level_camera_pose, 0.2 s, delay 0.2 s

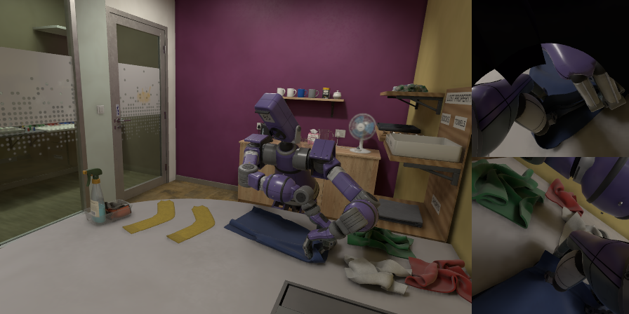R 390 601 1066, -1 100 1, 83 1 -55, 0, tips 16 44 121, 20 59 124, 4 59 123, -13 59 122. L 330 599 982, -6 100 4, 83 7 -56, 0, tips 18 -46 119, 22 -60 125, 4 -59 123, -13 -58 122. Base. Camera 617, 1 22 97, 100 -4 0
R598650517499600501583501445000t500500500i500500500m500500500r500500500 L583650496494600504583507444000t500500500i500500500m500500500r500500500 B500500500

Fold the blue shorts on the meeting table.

R597651517499600501583502444000t505528484i500479491m501491497r500498500 L582651496494600504583507445000t501476487i498522491m500508497r500502500
